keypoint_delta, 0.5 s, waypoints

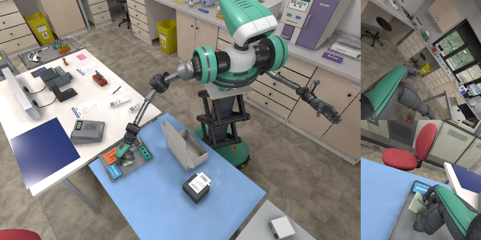R -331 1043 581, 15 96 -24, -86 1 -51, 17, tips 17 24 106, 17 69 107, 6 44 67, -10 42 59, -22 41 54. L 808 847 747, -19 6 -98, -97 -15 18, 96, tips 15 12 123, 21 -106 124, 4 -106 125, -13 -107 122, -28 -104 102. Base. Camera 1070, -1 75 66, 100 2 0

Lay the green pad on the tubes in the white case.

R513489536479500478479500503t500501500i500500500m500500504r500499504l501499503 L500500500
